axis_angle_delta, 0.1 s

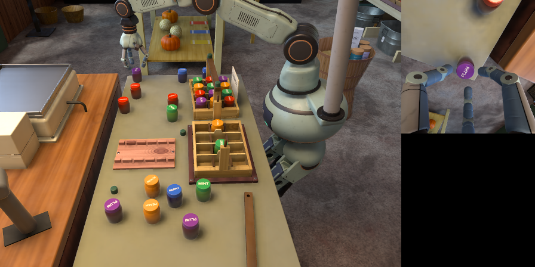R 628 -233 84, 1 0 -100, 99 -11 1, 52, tips 0 -41 146, 26 15 147, -26 15 146. Base. Camera 388 1062 715, -4 -78 -63, -100 4 1

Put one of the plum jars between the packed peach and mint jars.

position: 0.0 0.0 -0.9; gripper: 6.5; thumb: 0.0 0.0 0.0; index: 0.9 0.6 0.0; middle: -0.9 0.5 0.0
